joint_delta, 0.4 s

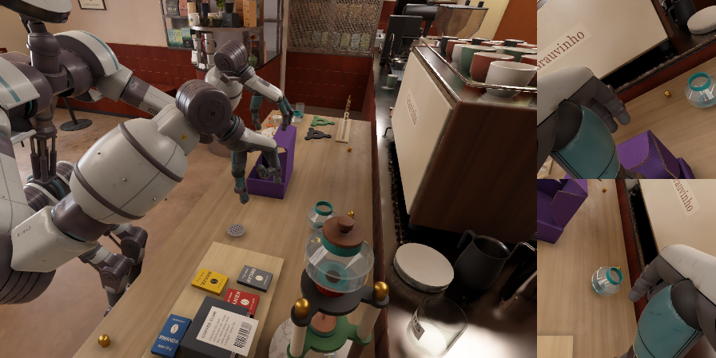R joints 81 45 -36 101 69 -84 -16, 778 -246 299, 16 -13 -98, 63 78 1, 58, tips 21 4 153, 22 112 154, 9 54 93. L joints 72 17 -24 112 20 -110 28, 759 111 303, 9 2 -100, -100 3 -9, 68, tips 22 -14 153, 30 -102 154, 6 -102 155. Torso joints 483. Base. Camera 859 -781 693, -10 82 -57, 99 13 1

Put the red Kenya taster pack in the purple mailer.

R501499499501499499501501t500500500i500500500m500500501 L499501501501501500500501t500500500i500500500m501500500 B503490502
